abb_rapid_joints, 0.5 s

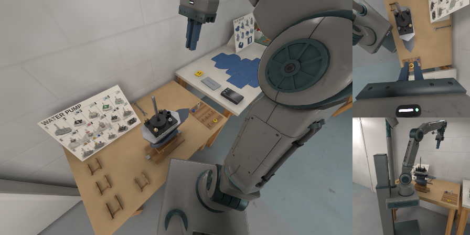R joints 9 10 38 69 0 105 -106, 437 177 551, -8 8 -99, 70 71 0, 12. Torso joints 464. Base. Head 9 55. Camera -5 161 739, 57 9 -82, 15 -99 0
MoveAbsJ [8.6,10.3,38.4,68.8,-0.3,105.1,-105.8], vmax, fine, tool0;
g_MoveTo 12.4;
Set_torso [463.5];
Set_base [0.0,0.0,0.0];
Set_head [8.7,54.9];

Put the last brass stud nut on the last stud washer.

MoveAbsJ [8.2,-1.2,40.9,93.6,6.4,90.7,-121.2], vmax, fine, tool0;
g_MoveTo 9.4;
